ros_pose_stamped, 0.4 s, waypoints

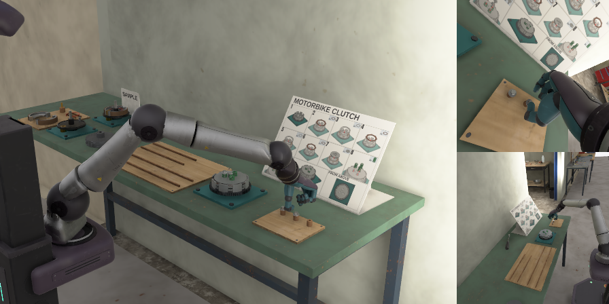R 574 -403 33, 0 0 -100, 100 0 0, 14, tips 17 26 106, 17 68 108, 7 43 74, -10 40 66, -22 39 59. Base. Camera -635 -1314 787, 66 66 -36, 70 -71 0
pose: {position: {x: 0.5743, y: -0.4028, z: 0.0326}, orientation: {x: 0.709, y: 0.705, z: 0.000, w: 0.000}}
gripper: {position: 0.0141}
thumb: {thumb_x: 0.0169, thumb_y: 0.0264, thumb_z: 0.1063}
index: {index_x: 0.0171, index_y: 0.0677, index_z: 0.1081}
middle: {middle_x: 0.0065, middle_y: 0.0434, middle_z: 0.0740}
ring: {ring_x: -0.0100, ring_y: 0.0405, ring_z: 0.0660}
little: {little_x: -0.0216, little_y: 0.0389, little_z: 0.0593}
base: {forward: 0.0000, left: 0.0000, turn_left: 0.000}

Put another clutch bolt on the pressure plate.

pose: {position: {x: 0.5663, y: -0.4127, z: 0.0089}, orientation: {x: 0.709, y: 0.705, z: 0.000, w: 0.000}}
gripper: {position: 0.0140}
thumb: {thumb_x: 0.0169, thumb_y: 0.0263, thumb_z: 0.1063}
index: {index_x: 0.0167, index_y: 0.0677, index_z: 0.1080}
middle: {middle_x: 0.0065, middle_y: 0.0435, middle_z: 0.0733}
ring: {ring_x: -0.0100, ring_y: 0.0405, ring_z: 0.0661}
little: {little_x: -0.0214, little_y: 0.0389, little_z: 0.0593}
base: {forward: -0.0001, left: 0.0000, turn_left: 0.000}
